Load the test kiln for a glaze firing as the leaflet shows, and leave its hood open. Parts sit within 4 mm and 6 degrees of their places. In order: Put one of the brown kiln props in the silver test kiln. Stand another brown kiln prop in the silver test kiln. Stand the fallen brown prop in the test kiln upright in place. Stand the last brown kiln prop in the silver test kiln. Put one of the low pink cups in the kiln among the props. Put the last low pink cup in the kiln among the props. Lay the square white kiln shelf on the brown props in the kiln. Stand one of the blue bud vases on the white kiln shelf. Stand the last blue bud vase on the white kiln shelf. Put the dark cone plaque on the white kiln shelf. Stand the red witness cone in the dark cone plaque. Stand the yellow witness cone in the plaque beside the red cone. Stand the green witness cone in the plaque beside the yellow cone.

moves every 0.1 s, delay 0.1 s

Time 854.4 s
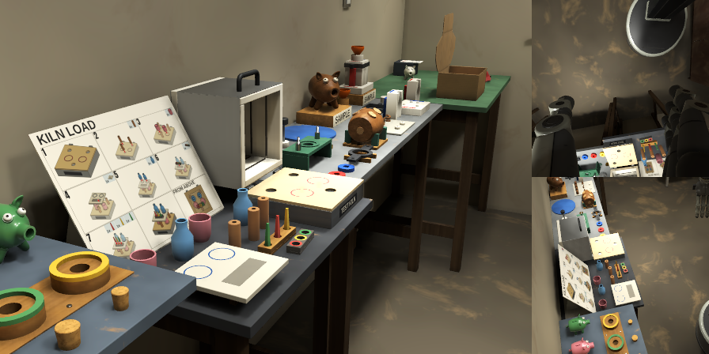C519 R642539484500600500432500427152t500408676i530590678m500590678r470590678e656434393

hold
B503500499
B510500495
B521500490
B531500485
B540499480
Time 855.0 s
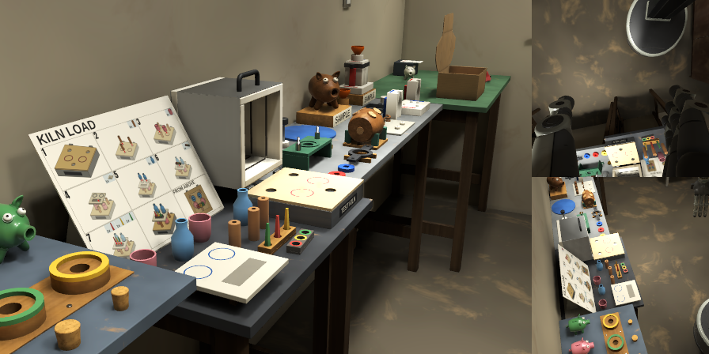C519 R640538488500600500430500428152t500408676i530590678m500590678r470590678e653434396

B548499476
B555499475
B560499472
R500500501 B563498469
B566498468
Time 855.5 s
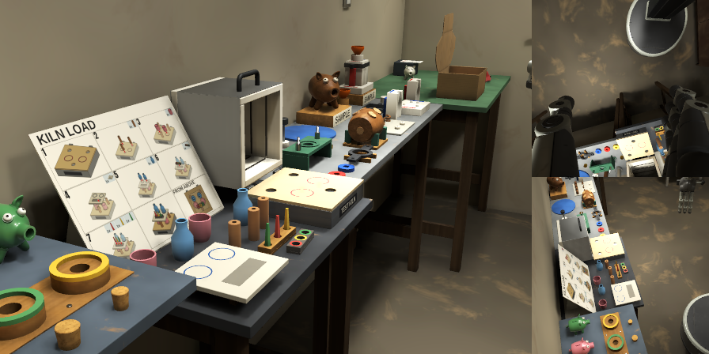C519 R632539513500600500423500437152t500408676i530590678m500590678r470590678e634434421

B566498470
B565498470
B562498471
B558498473
B552499476
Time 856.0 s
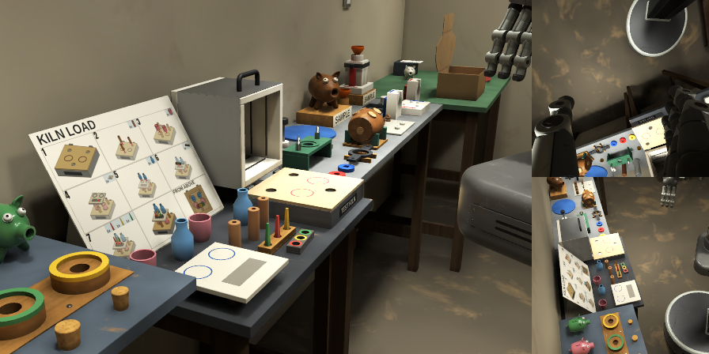C519 R626539538500600500416500445152t500408676i530590678m500590678r470590678e620434443

B545499480
R500500499 B537499483
R500500499 B528499487
B518500492
hold
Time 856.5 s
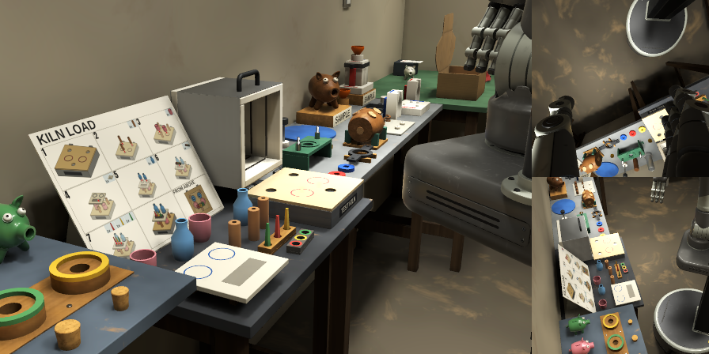C519 R624539555500600500413500451152t500408676i530590678m500590678r470590678e610434464

hold
hold
hold
hold
hold
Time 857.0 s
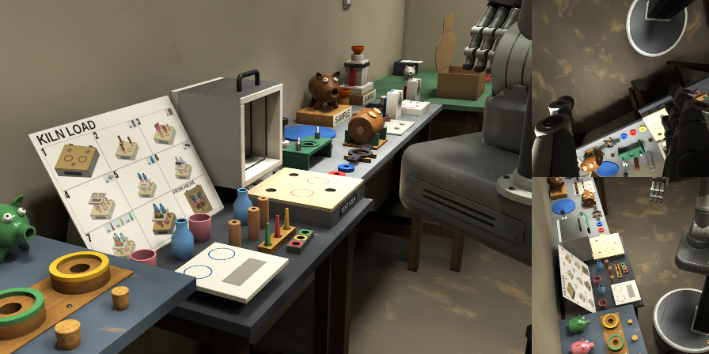C519 R624539555500600500413500451152t500408676i530590678m500590678r470590678e610434464

hold
R494502499500502500500t500507500i500493500m500493500r500493500
R487505498500504500500t500512500i500488500m500488500r500488500
R476510495500506501500i500489500m500489500r500489500
R465514492499509501500t500509499i500490499m500490499r500490499
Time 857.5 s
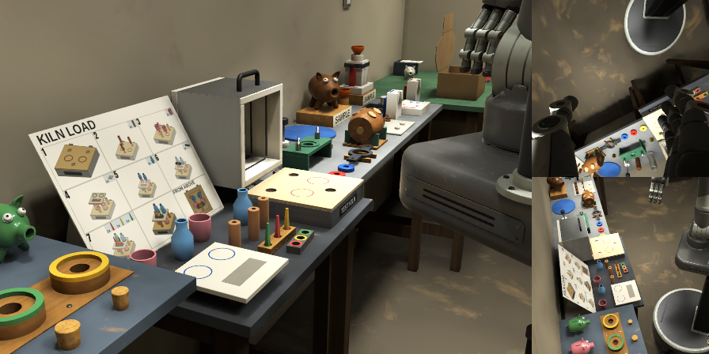C519 R620540554500600500411500455141t500416677i530581679m500581679r470581679e609434463

R458517491499512501500t500507499i500490499m500490499r500490499
R454519491500513502500t500507500i500489500m500489500r500489500
R453519490500513502500t500507500i500488500m500488500r500488500
R453519490499513502500t500507500i500488500m500488500r500488500
R453519490499513502500t500508500i500488500m500488500r500488500
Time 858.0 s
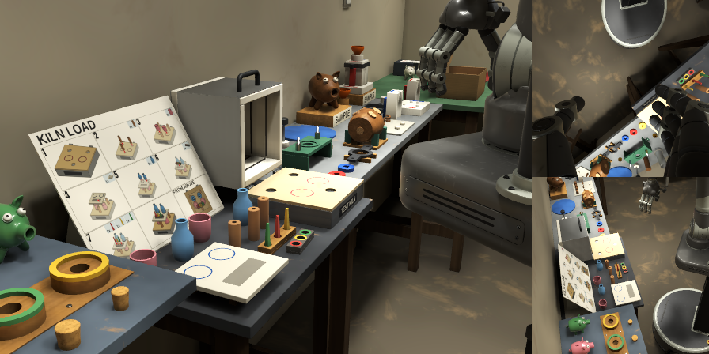C519 R596550549498600499403498477114t500427676i530564678m500564678r470564678e603433464

R453519490500513502500t500508499i500488500m500488500r500488500
R453519490500513502500t500509499i500488500m500488500r500488500
R453520490500513503500t500510500i500488500m500488500r500488500
R453520491501513503500t500510500i500488500m500488500r500488500e498503513
R454520490501513502500t500511500i500488500m500488500r500488500e497504515
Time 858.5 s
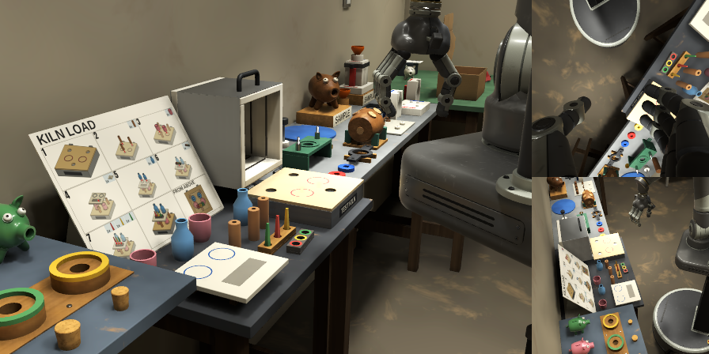C519 R569562544494600500400494503085t500438676i530546678m500546678r470546678e600434468

R454520489500513502500t500511500i500488500m500488500r500488500
R453520490500513503500t500511500i500488500m500488500r500488500
R453520491501513503500t500512500i500495500m500495500r500495500
R454520490501514502500t500512500i500495500m500495500r500495500
R453520490501514502500t500512500i500497500m500497500r500497500
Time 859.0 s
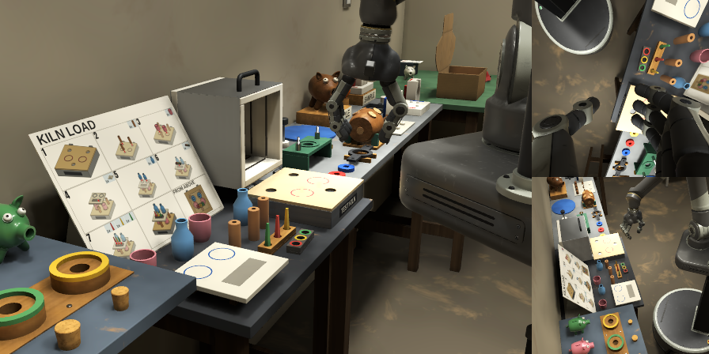C519 R543573538491600502404491528054t500454676i530532678m500532678r470532678e595437479

R453520490501513502500t500512500
R454520490501513502500t500502500
R454521490501513502500t500509498i500494499m500494499r500494499
R454521490501513502500t500502500i500499500m500499500r500499500
R454521490502514502500t500509498i500496499m500496499r500496499
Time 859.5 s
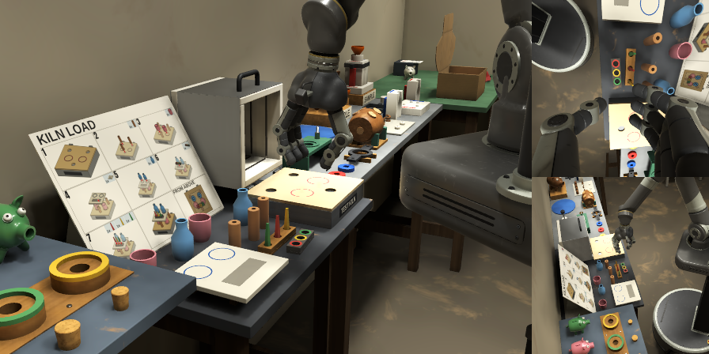C519 R517585533490599506415488551037t500466675i530527678m500527678r470527678e580442489

R454521491502514502500t500502500i500502500m500502500r500502500
R454522490502513502500
R454523490502513502500
R456522491502513501500t500500501e458519500
R463521492501511501500e464518499
